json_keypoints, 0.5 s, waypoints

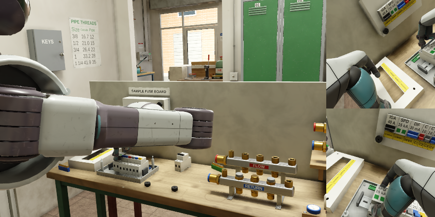R 710 267 963, -5 31 -95, 98 18 1, 30, tips 22 21 154, 22 87 155, 9 56 78. L 653 474 1019, 0 0 -100, -100 -1 0, 47, tips 21 -11 154, 21 -104 155, 8 -54 93. Base. Camera -168 -745 1421, 75 64 -19, 64 -77 -5
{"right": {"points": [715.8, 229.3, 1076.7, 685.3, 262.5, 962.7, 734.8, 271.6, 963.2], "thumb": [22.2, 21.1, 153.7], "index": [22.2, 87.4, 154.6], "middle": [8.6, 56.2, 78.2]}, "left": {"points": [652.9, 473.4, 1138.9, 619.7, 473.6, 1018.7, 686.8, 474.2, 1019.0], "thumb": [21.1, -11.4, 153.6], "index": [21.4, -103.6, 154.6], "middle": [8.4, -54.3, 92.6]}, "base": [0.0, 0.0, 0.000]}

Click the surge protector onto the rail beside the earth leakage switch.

{"right": {"points": [715.1, 231.2, 1057.9, 692.1, 265.4, 943.9, 726.8, 271.8, 944.2], "thumb": [24.1, 48.2, 147.7], "index": [26.2, 64.4, 148.5], "middle": [8.6, 55.6, 78.7]}, "left": {"points": [652.8, 473.4, 1138.7, 619.7, 473.7, 1018.6, 686.7, 474.2, 1018.8], "thumb": [21.1, -11.5, 153.6], "index": [21.4, -103.8, 154.6], "middle": [8.4, -54.8, 93.0]}}
